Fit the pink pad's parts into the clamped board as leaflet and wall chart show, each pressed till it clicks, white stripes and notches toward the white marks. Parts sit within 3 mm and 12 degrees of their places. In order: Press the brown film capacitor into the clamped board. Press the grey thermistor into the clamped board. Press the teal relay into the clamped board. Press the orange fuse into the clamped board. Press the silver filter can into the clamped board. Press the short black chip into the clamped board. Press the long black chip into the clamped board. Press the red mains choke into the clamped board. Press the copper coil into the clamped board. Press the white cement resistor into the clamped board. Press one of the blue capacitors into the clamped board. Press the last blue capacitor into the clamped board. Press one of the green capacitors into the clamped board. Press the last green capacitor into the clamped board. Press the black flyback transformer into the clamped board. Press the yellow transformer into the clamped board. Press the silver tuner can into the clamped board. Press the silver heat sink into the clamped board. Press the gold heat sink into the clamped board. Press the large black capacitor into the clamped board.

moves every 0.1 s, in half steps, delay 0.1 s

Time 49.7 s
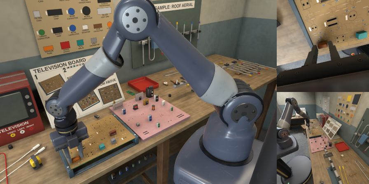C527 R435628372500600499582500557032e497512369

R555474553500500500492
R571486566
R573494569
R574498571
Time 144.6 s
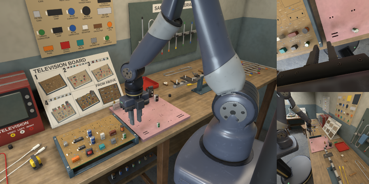C527 R494622411500600499582500557024e531492388

R588522554
R581524551
R567528540
R547530528
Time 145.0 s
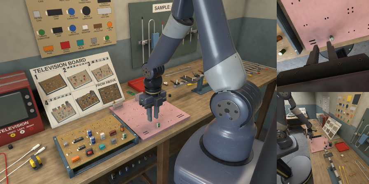C527 R511628422500600499582501557024e536493397

R526528515
R509524504
R502514500
R500504500
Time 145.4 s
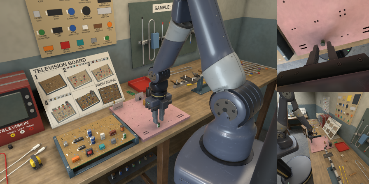C527 R514633424500600499582500557024e534496401

hold
hold
R502508500
R502518500
R502524500500502502500
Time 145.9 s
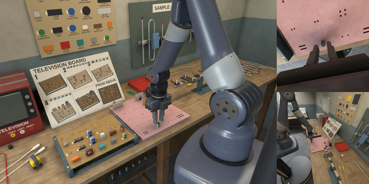C527 R514634424500600500582500557024e532497403

R500522500
R502516500500500500500
R500510500
hold
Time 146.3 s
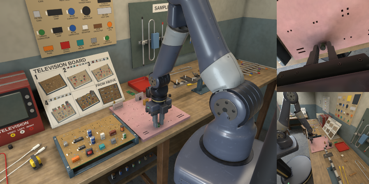C527 R514639424500600500583500556024e530499406

hold
R502498500500500500476
hold
hold
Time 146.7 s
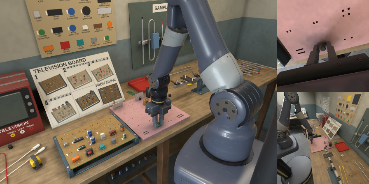C527 R514639424500600500583500556015e530499406

hold
hold
hold
R500474500
R495448497
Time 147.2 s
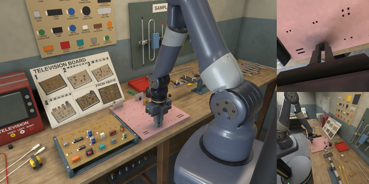C527 R514638424500600500583500556012e531498404

R470434484
R440438471
R417454462
R405474454
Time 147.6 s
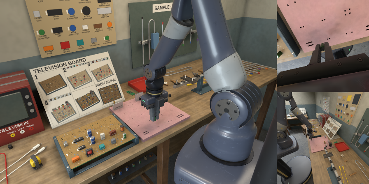C527 R505625420500600500583500556012e534492392

R401486451
R401492451
R401496451
R399498451
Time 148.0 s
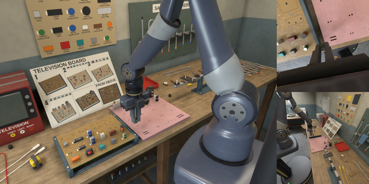C527 R484622409500600500583500556012e524494386

R399498453
R401496453
R401496451
R401496451
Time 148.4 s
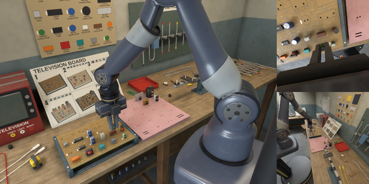C527 R462621398501600500583499556012e513500381

R401496453
R401496453
R403504452
R410514457
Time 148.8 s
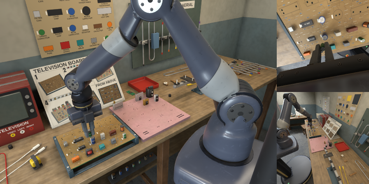C527 R440620388501600500583500556012e501508376

R431530467
R456542477
R481538490
R495528497
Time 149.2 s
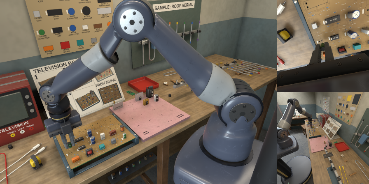C527 R426628381501600500582500557012e492518374

R502512502
R502502502
hold
hold
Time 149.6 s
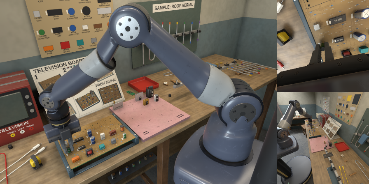C527 R426630381500600500582500557012e491519374

R502502502
R504504501
R504506501
R502506502
R502506502
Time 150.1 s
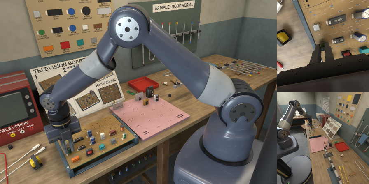C527 R426632381500600500582500557012e491520374

R502506500
R502506500
R502506500
R502502500
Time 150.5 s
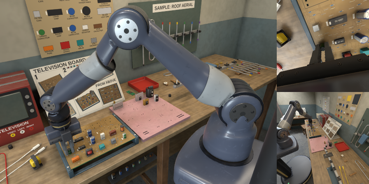C527 R426633381500600500582500557012e490520374

R502500500
hold
R502498500
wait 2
R502498500498500500514
R502498500498500500508
R502498502
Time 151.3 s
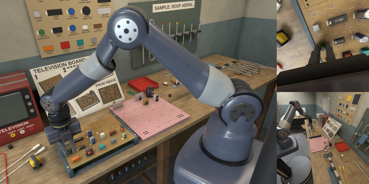C527 R426633381500600499582500557021e490520374

hold
hold
hold
R502474500
R505450505
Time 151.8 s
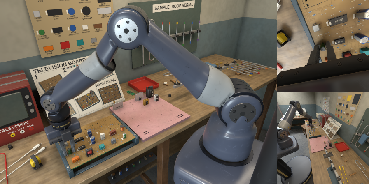C527 R426632381500600499582500557020e491519374

R520436524
R535440547500500500536
R550460566
R560482581
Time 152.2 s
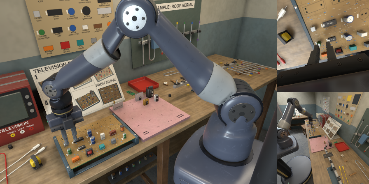C527 R431620388500600499582501557027e499511378

R563492588
R565494588
R565496586
R565496586502500500500
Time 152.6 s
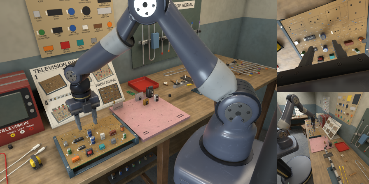C527 R444618407500600499582501557056e507506387

R563496586
R562496584
R563496586
R565496588
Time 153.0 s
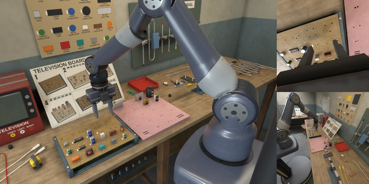C527 R458618426500600499582501557056e514504396

R563496586
R562498584
R563498586
R562496584
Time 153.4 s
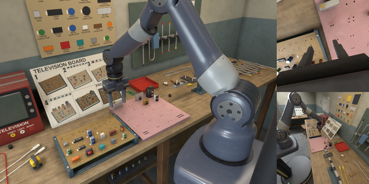C527 R471618445499600499582501557056e521504405

R562496584
R565496588
R565498588
R562498584
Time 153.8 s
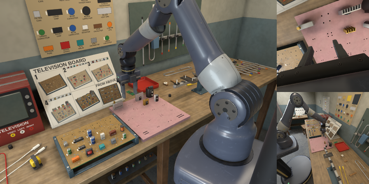C527 R485617464499600499582501557056e527506415

R562496584
R562496584
R560496585
R557500579
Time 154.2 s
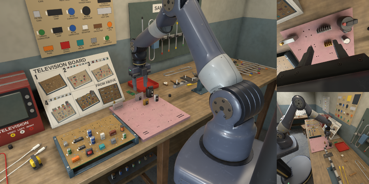C527 R498616483499600499582501557056e533511424

R550508565
R538516551
R521520528
R508518508
